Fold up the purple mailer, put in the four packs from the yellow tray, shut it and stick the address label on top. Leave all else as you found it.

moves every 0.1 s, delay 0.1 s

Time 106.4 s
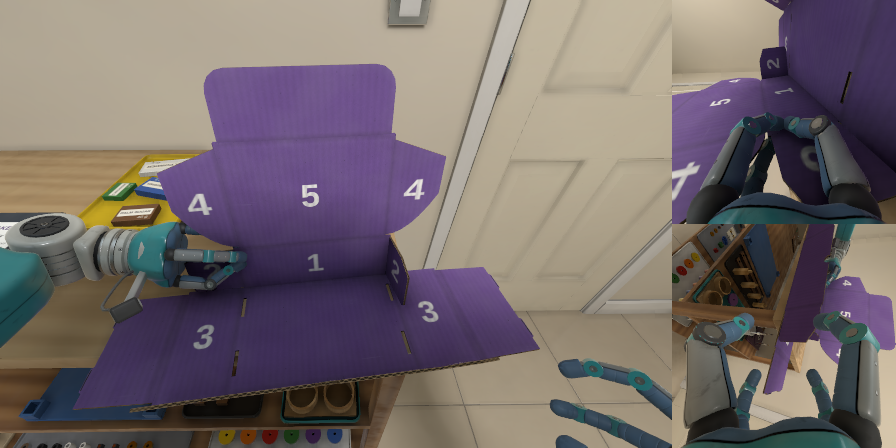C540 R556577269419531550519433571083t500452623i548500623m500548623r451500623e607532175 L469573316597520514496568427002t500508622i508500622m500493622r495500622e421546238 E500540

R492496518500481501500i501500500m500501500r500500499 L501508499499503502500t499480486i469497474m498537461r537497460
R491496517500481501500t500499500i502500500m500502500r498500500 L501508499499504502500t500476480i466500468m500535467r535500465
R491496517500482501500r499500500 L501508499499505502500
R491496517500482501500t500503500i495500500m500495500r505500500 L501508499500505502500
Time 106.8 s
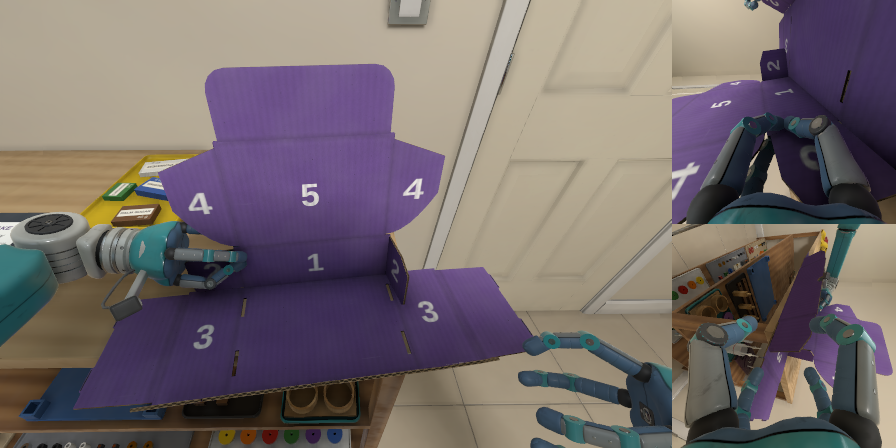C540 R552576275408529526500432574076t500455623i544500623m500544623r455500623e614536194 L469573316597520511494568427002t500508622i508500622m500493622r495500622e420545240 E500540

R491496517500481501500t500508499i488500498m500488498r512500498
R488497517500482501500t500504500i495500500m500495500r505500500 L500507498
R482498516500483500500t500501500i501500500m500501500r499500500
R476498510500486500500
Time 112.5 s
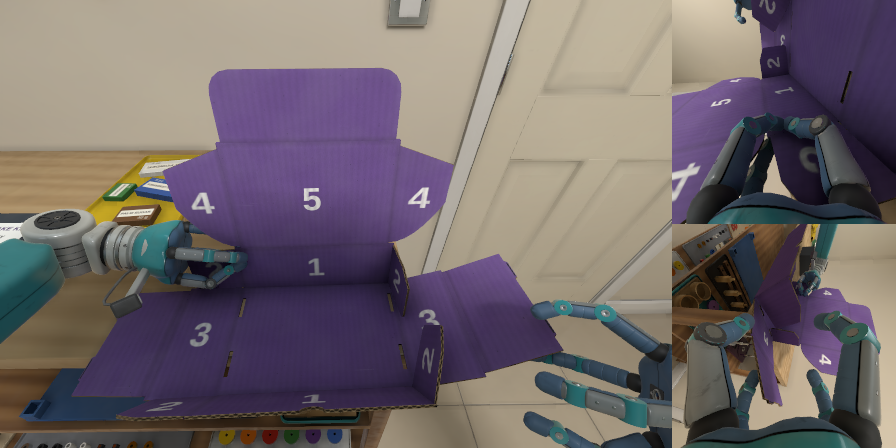C540 R551566278412524541515431571084t500451623i549500623m500549623r450500623e612535187 L469573316598520507492568428002t500508621i508500622m500493622r494500622e420544242 E500540

R478474497502491506500
R474478496502490506500
R472482497502489506500r502500500
R469486498501488506500r502500500
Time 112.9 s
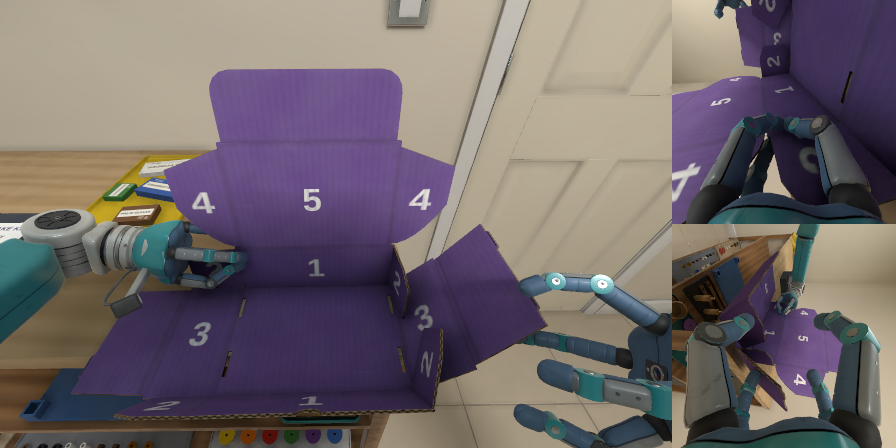C540 R541555276405515528510430571084t500451623i549500623m500549623r450500623e613536192 L469573316598520507491568428002t500508621i508500622m500493622r494500622e420544243 E500540

R469492499501488506500r503500500
R477501499501492504500 L499507498
R488510500 L499507497501500503500
R495518500 L499507496503500503500
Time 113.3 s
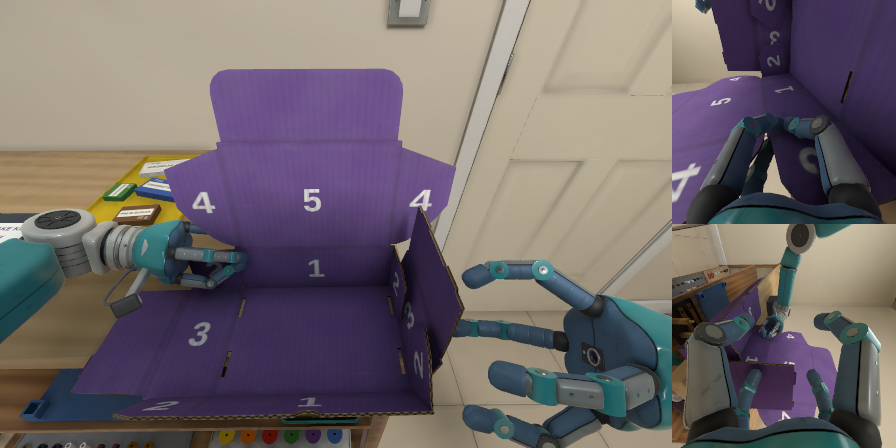C540 R529551274401507513504429571084t500451623i549500623m500549623r452500623e609541200 L469573316598519507491568428002t500508621i508500622m500493622r494500622e420544242 E500540

R498522500 L499507496504500502500
R499522499500502500500r499500500 L499508496504500502500
R499525503498505499500m500495500 L500508497504500502500
R499521513496507497500m500487501 L500508497503500502500
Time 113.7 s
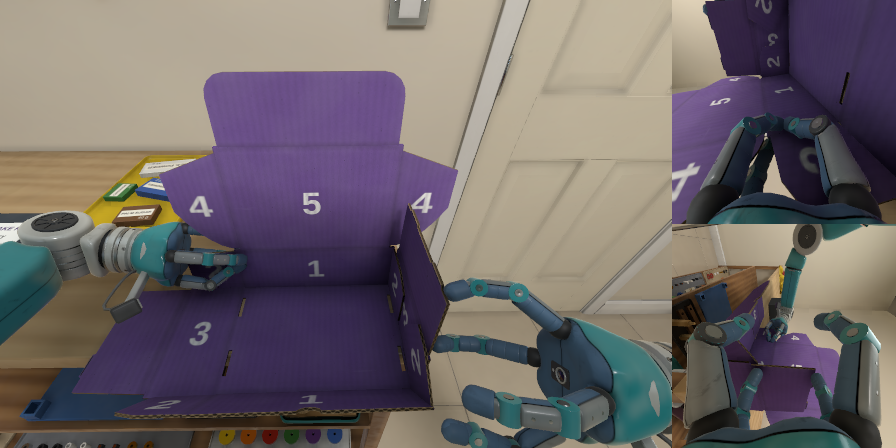C540 R527558274401505513505427568095t500451623i549500623m500560622r453500623e605542200 L469573315598520508491573432002t500508621i508500622m500493622r494500622e420545242 E500540

R497515522494508494500m500477503r499500500 L501508498503500502500
R494512526492508494500m500470504 L502508498502501502500
R490506525492506496500m500474502r499500501 L503508498501501502500
R492500519495506495500i496500500m500491500r504500500
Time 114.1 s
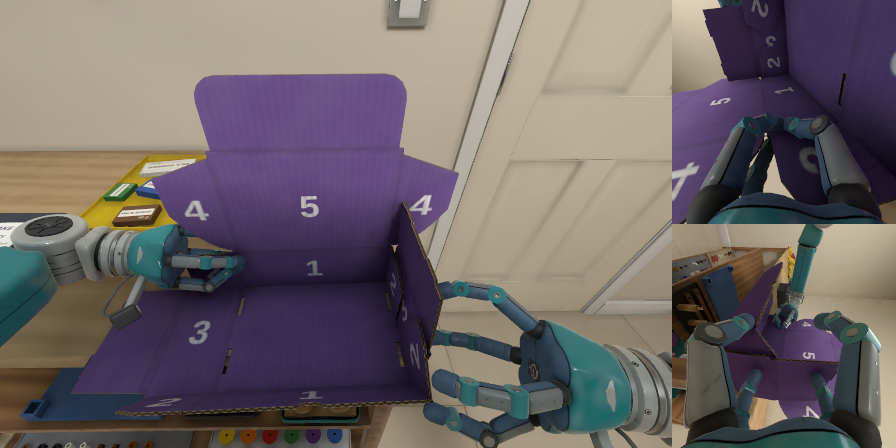C540 R526564280403511524509428568086t500451623i549500623m500551623r452500623e602544201 L469573314598519510491576436002t500508621i508500622m500493622r494500622e420545240 E500540

R494498514497507495500t500507499i486500499m500493499r514500499
R497498509t500513499i478500498m500489499r522500497
Rt500509500i487500499m500495500r514500499e503500503
Rt500510499i491500499m500494499r514500498
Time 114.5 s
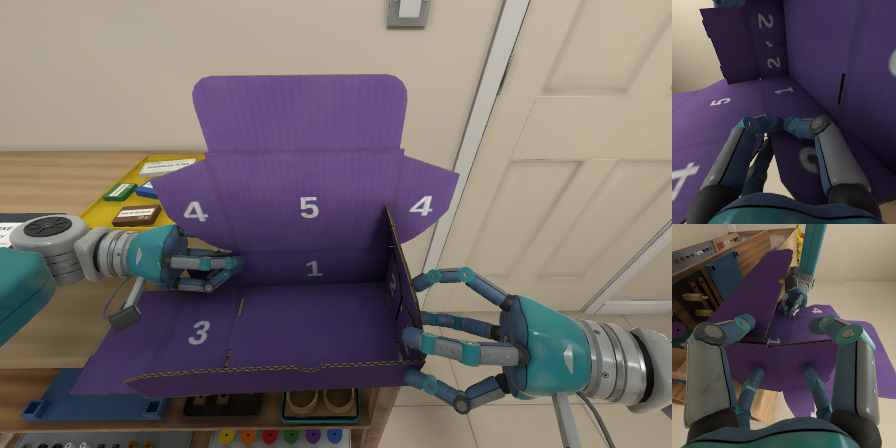C540 R524564286407517531511430571072t500454623i538500622m500539622r458500623e602544204 L469573314598519510491577437002t500508621i508500622m500493622r494500622e420545239 E500540

R497498500i498500500m500497500r510500499
R496498501500500499500t500505499i501500500m500501500r507500499
R493498502498500493500t500503500r506500500
R489499504495500486500t500502500i502500500m500503500r505500500
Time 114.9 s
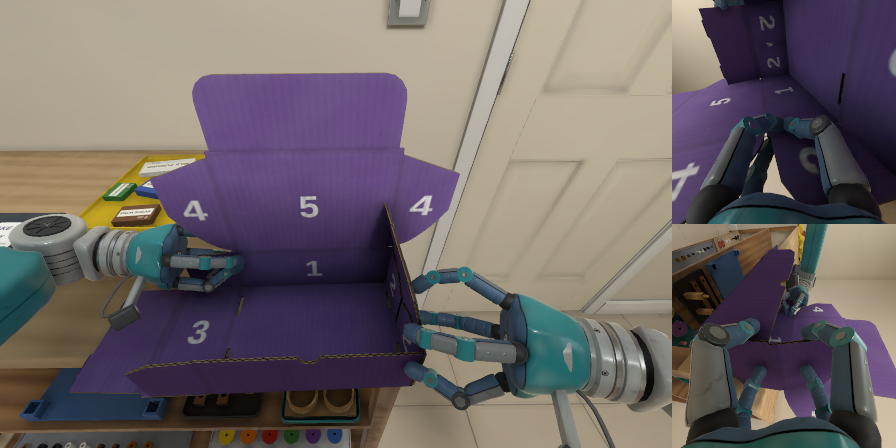C540 R524564286407519532511431571065t500458623i533500622m500537622r461500622e603544204 L469573314598519510491577437002t500508621i508500622m500493622r494500622e420545239 E500540

R488499505494500484500i502500501r504500501
R487500505494500484500t500502500i502500501m500504501r503500501
R487501504493500483500
R488502504493501483500t500501500r503500500
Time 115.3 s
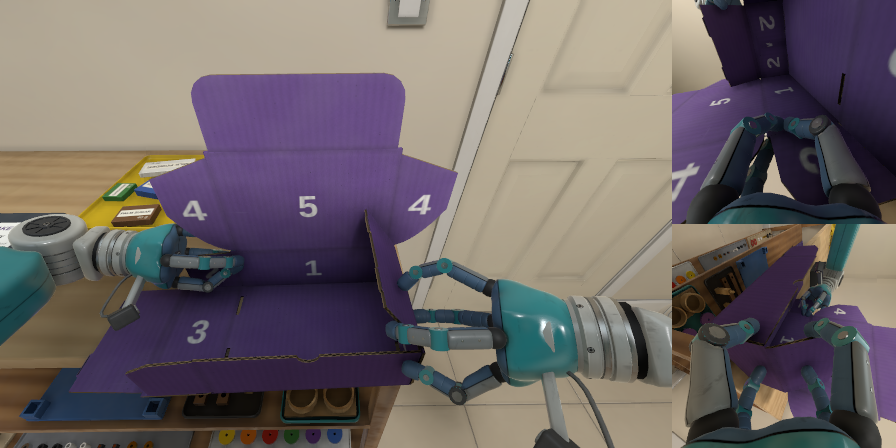C540 R521565287415542531496435576067t500458623i537500623m500538621r460500623e607543211 L468573315598519510491577437002t500508621i508500621m500493622r494500622e419545240 E500540

R488503505492501484500
R489504505491500484500
R489504505491500484500t500497500i506500499m500504502r497500500
R489505504491500483500t500493500i512500499m500508502r492500500
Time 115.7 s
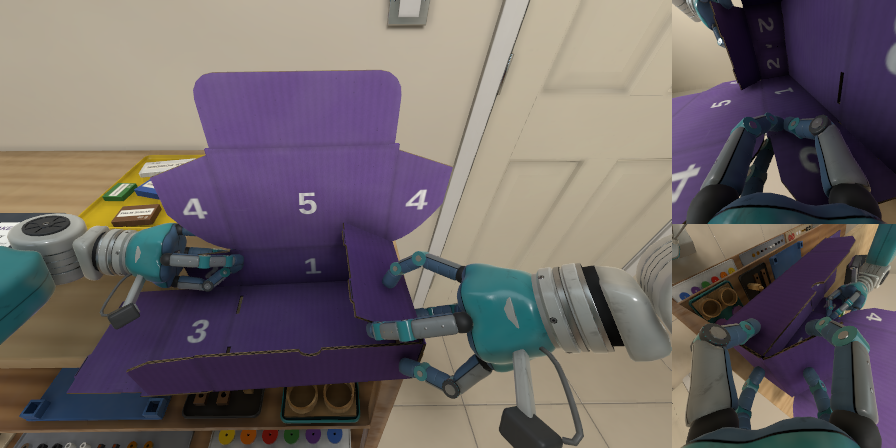C540 R519566288430565529483445582070t500459623i539500624m500542621r458500623e602545218 L468573315598519511492577436002t500508621i507500621m500492622r494500622e419545240 E500540

R490505504492500486500t500493500i513500499m500508503r491500500
Ri511500499m500506503r493500500
hold
Rm500499502
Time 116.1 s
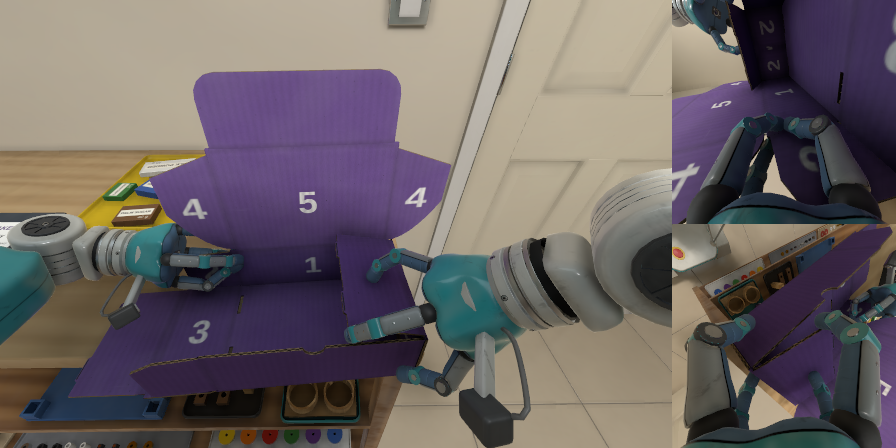C540 R517567289443578525474454585087t500452623i551500623m500553623r449500623e597546226 L468573315598519511492577436002t500508621i508500621m500492622r494500622e420545239 E500540

R500499501500500500500m500496501 L500499501500500500500
Ri499500500m500495501r502500500
Rm500494501r503500500
Ri497500500m500493500
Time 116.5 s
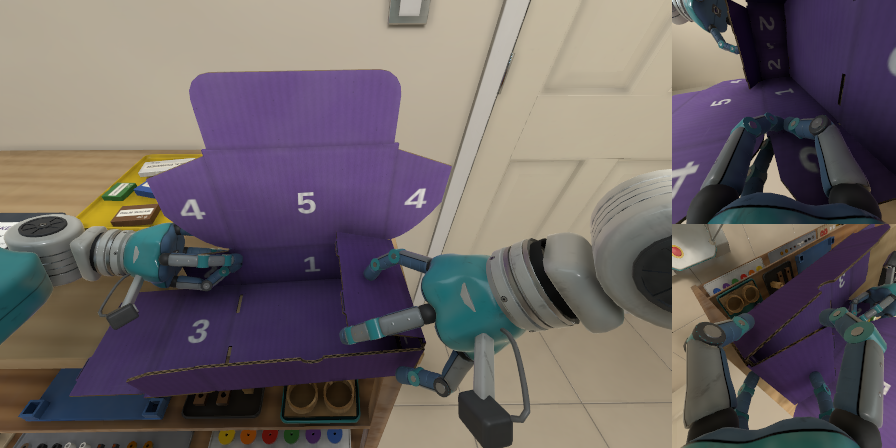C540 R517567288443578525474454585089t500452623i554500622m500554624r448500623e597546226 L468573315597519512493576436002t500508621i508500622m500493622r494500622e420545238 E500540

Ri495500500m500492500
Ri494500501m500491500r502500500
Ri494500501m500490500
Ri493500501m500489500
Ri492500501m500488500r503500500
R498504501494500491500i492500501m500488500
R495509503488501479500i491500501m500487500
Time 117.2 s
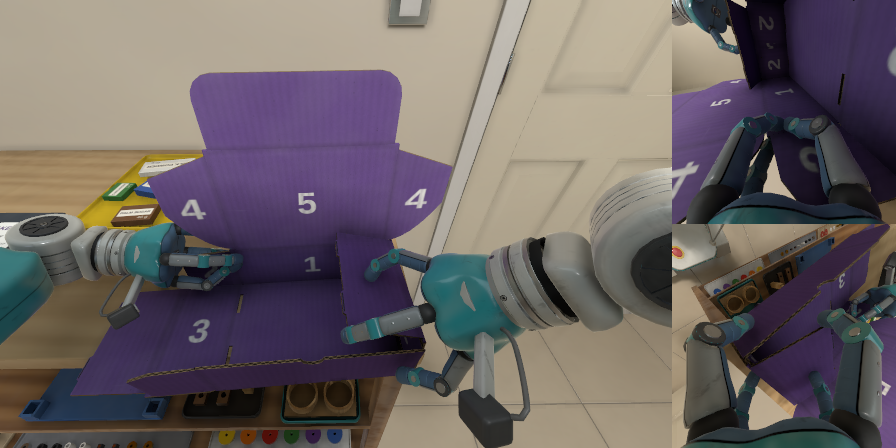C540 R517567288444579524473455585088t500452623i552500623m500553623r450500623e597546226 L468573315597519511492577436002t500508621i508500622m500493622r494500622e420545239 E500540

R493509505487501475500i491500500
R494508502489500478500i497500500m500490500r503500501
R497507500491500482500i502500500m500494500
R497506499492500483500i504500500m500497500
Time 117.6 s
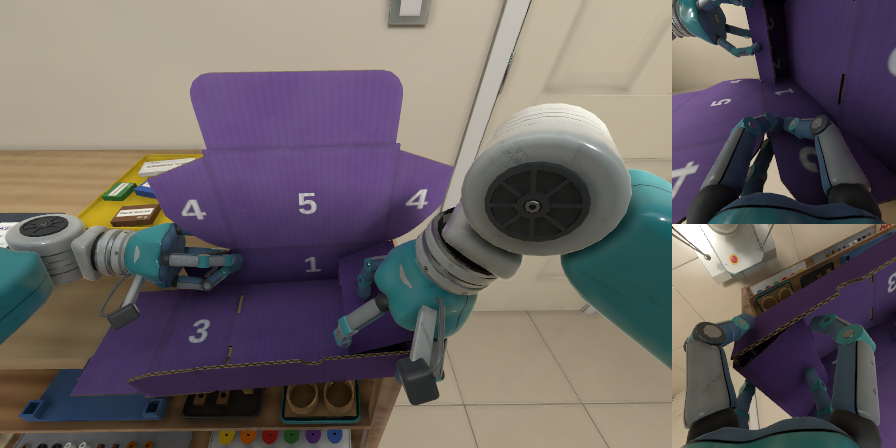C540 R515571289473596510463480591078t500451623i545500623m500543623r450500623e586545242 L468573315597519511492577436002t500508621i508500622m500493622r494500622e420545238 E500540

R497506500493500482500m500499500
R497506500493500483500m500501500
R498504500495500488500m500503500r503500500
Rm500504500
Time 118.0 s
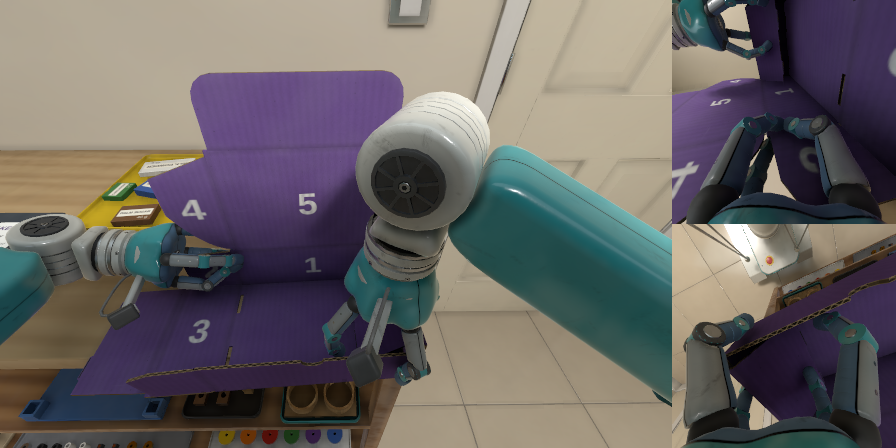C540 R514574290498600500461499592077t500451623i548500624m500542623r451500624e576541252 L468573315598519511492576436002t500508621i508500622m500493622r494500622e420545239 E500540

Rm500505500
Rm500506500
Rt500502500i499500500m500503500r502500500
R502502501499502500500t500504500i495500500m500494500r506500500
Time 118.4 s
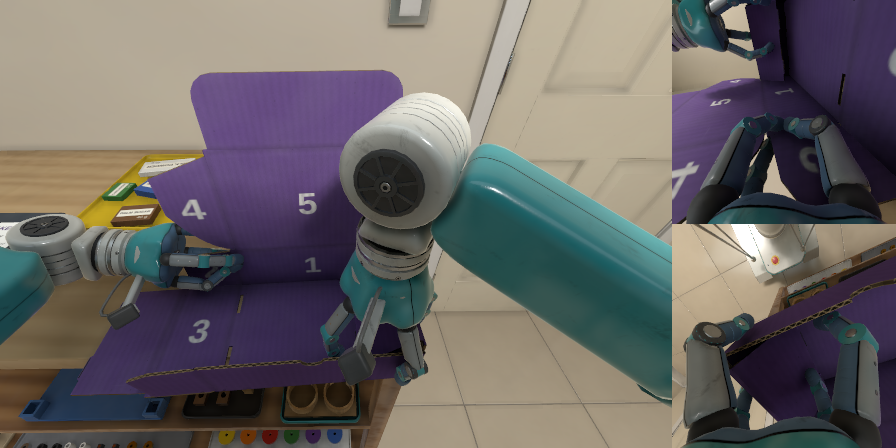C540 R514575290500600500461500592081t500451623i548500623m500546623r451500623e574541253 L468573315598519511492576436002t500508621i508500622m500493622r494500622e420545239 E500540

R504506503499504500500t500511499i485500498m500482498r515500498
R505507502500504500500t500519497i473500494m500471493r527500494
R505507499t500528493i462500487m500461485r539500487
R503506497500501500500t500526493i468500487m500469487r537500487
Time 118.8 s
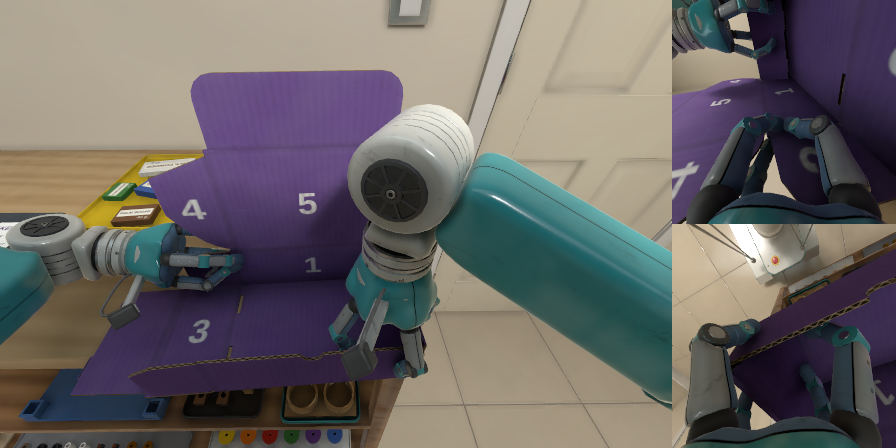C540 R516577290500600499465501594054t500462622i531500621m500529620r461500622e574541252 L468573315598519511492576436002t500508621i508500622m500493622r494500622e420545239 E500540

R501505497t500513496i489500496m500492498r523499494
R500506498t500501500i507500504m500508505r507500499
R500507499501501501500t500497501i513500507r499500500
R500507498t500495501i512500505m500510504r497500500
